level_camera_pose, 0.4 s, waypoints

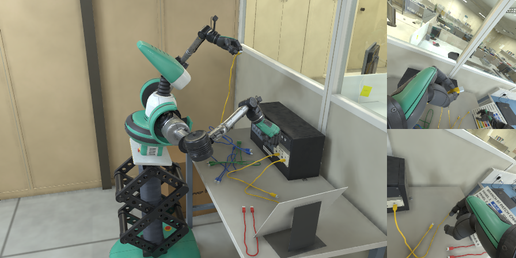R 350 728 1458, 9 98 18, 89 1 -45, 14, tips 15 26 124, 15 68 126, 6 44 74, -10 40 66, -21 39 59. L 229 400 1857, 36 44 -82, -90 -7 -43, 0, tips 15 -37 124, 16 -60 125, 7 -45 63, -10 -43 56, -22 -42 50. Base. Camera 1776, 0 41 91, 100 0 0
R587682615509598518589501455014t500500500i500500500m500500500r500500500l500500500 L557600714536544418410493457000t500500500i500500500m500500500r500500500l500500500 B500500500

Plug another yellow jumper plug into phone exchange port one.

R588682614509598519589501455015m500500499 L557600713536545418410493457000t504478491i503521490 B505444414
